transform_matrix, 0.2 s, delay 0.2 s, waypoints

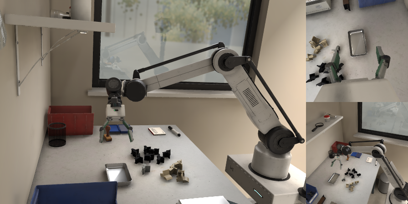R 780 -44 124, 0 64 -77, 100 -1 0, 110. Camera 949 1014 583, -27 -93 -25, -96 26 8
matrix: 0.003 1.000 0.005 0.780 0.767 -0.005 0.642 -0.044 0.642 0.002 -0.767 0.124; gripper: 0.110

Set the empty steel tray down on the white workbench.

matrix: 0.003 1.000 0.004 0.780 0.767 -0.005 0.641 -0.052 0.641 0.001 -0.767 0.138
